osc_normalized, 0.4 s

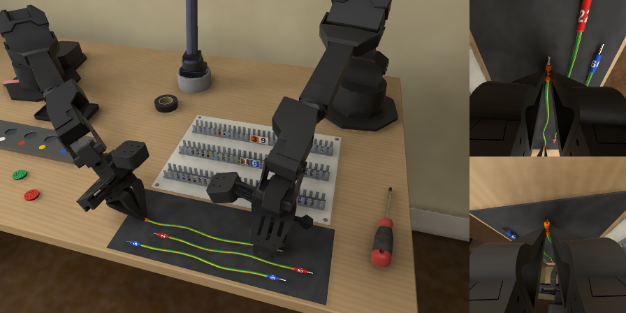R 523 34 16, 18 54 -82, -97 23 -6, 5. L 552 285 13, -1 -7 -100, 99 -13 0, 5. Camera 941 306 566, -74 -15 -66, -18 98 -2

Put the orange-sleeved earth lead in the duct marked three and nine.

[-0.006, -0.012, 0.056, -0.029, 0.015, 0.005, 0.96, -0.003, -0.007, 0.095, 0.002, 0.033, 0.005, 0.97]
